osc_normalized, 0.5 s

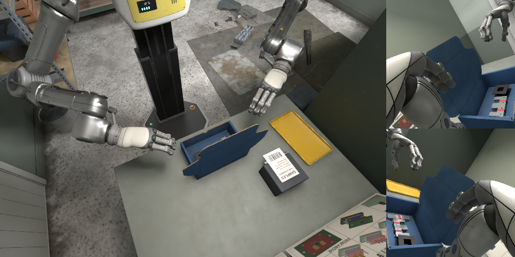R 571 -186 182, 23 48 -85, 52 68 52, 51, tips 13 17 134, 25 84 135, 7 85 135, -11 85 131. L 571 180 181, 23 -48 -85, -53 67 -52, 61, tips 12 -12 134, 25 -89 136, 6 -90 135, -11 -90 131. Base. Camera 876 -201 766, -47 19 -86, 43 90 -3

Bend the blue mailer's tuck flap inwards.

[0.385, 0.077, 0.272, 0.681, -0.137, -0.177, -0.20, 0.003, -0.009, 0.000, 0.000, 0.008, 0.000, 0.000, 0.010, 0.000, 0.000, 0.008, 0.000, 0.379, -0.069, 0.268, -0.683, -0.158, 0.184, -0.19, 0.000, 0.000, 0.000, 0.000, 0.000, 0.000, 0.000, 0.000, 0.000, 0.000, 0.000, 0.000, 0.000, 0.000, 0.000]
